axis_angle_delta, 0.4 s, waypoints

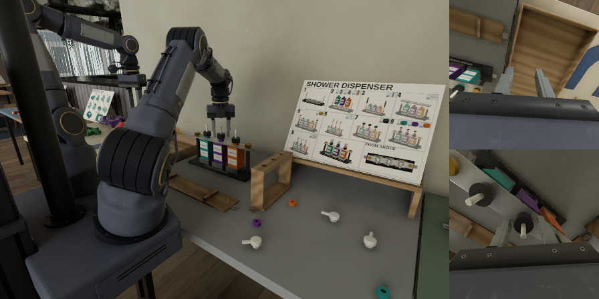R 575 20 157, 0 0 -100, 69 -72 0, 46. L 372 298 280, 0 0 -100, -19 98 0, 38. Base. Camera -163 -608 444, 72 60 -35, 63 -77 -2

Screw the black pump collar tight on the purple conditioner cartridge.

right position: 0.0 0.0 0.0; rotation: 0.00 0.00 1.00 48.3
left position: 0.0 0.0 0.0
base: 0.0 0.0 0.0
